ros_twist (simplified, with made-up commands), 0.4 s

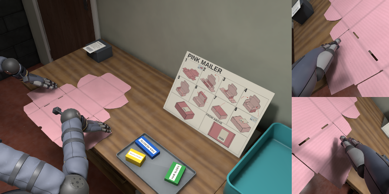R 460 -187 788, -16 -4 -99, 97 19 -17, 30, tips 56 104 75, 27 144 97, 5 153 102, -17 145 97, -40 122 87. L 452 237 788, -17 0 -99, -99 0 17, 28, tips 56 -104 74, 27 -141 100, 4 -153 102, -18 -145 97, -40 -121 88. Base. Camera 92 -919 1750, 52 53 -67, 71 -70 0

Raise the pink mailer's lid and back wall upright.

right_twist: {linear: {x: 0.076, y: -0.053, z: 0.053}, angular: {x: 0.06, y: -0.11, z: 0.45}}
right_gripper: {position: 0.029}
right_thumb: {thumb_x: 0.000, thumb_y: 0.000, thumb_z: 0.000}
right_index: {index_x: 0.000, index_y: 0.000, index_z: 0.000}
right_middle: {middle_x: -0.001, middle_y: 0.004, middle_z: -0.004}
right_ring: {ring_x: 0.000, ring_y: 0.000, ring_z: 0.000}
right_little: {little_x: 0.000, little_y: 0.000, little_z: 0.000}
left_twist: {linear: {x: -0.057, y: -0.063, z: 0.039}, angular: {x: -0.10, y: -0.17, z: -0.41}}
left_gripper: {position: 0.028}
left_thumb: {thumb_x: 0.000, thumb_y: 0.000, thumb_z: 0.000}
left_index: {index_x: 0.000, index_y: 0.000, index_z: 0.000}
left_middle: {middle_x: 0.000, middle_y: -0.004, middle_z: -0.006}
left_ring: {ring_x: 0.000, ring_y: 0.000, ring_z: 0.000}
left_little: {little_x: 0.000, little_y: 0.000, little_z: 0.000}
cmd_vel: {linear: {x: 0.000, y: 0.000}, angular: {z: 0.000}}
